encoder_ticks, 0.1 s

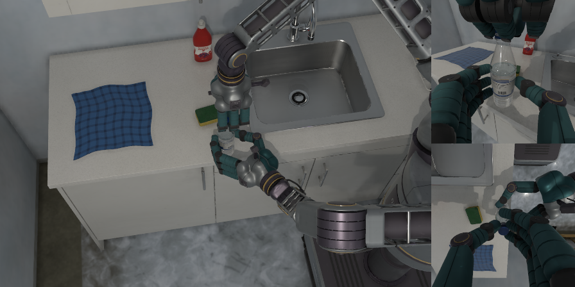R joints 46 39 50 97 -54 67 -67, 678 -372 224, 0 0 -100, -2 100 0, 13, tips 0 -21 231, 37 1 230, 0 20 235, -37 15 235. L joints -5 76 11 105 136 52 -111, 687 -359 90, 46 -86 -23, -88 -47 0, 57, tips 0 44 232, 37 -41 235, 0 -42 234, -37 -40 234. Torso joints 228. Camera 842 529 1666, -6 -49 -87, -99 15 -2
2569,2488,2617,3154,1428,2808,1291,13,0,-21,231,37,1,230,0,20,235,-37,15,235,1986,2911,2176,3248,3595,2645,788,57,0,44,232,37,-41,235,0,-42,234,-37,-40,234,228

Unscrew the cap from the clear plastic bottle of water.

2590,2510,2656,3141,1401,2841,1010,0,0,0,221,37,1,230,0,4,229,-37,1,229,1987,2912,2176,3247,3593,2647,788,43,0,18,224,37,-28,232,0,-28,231,-37,-27,232,228
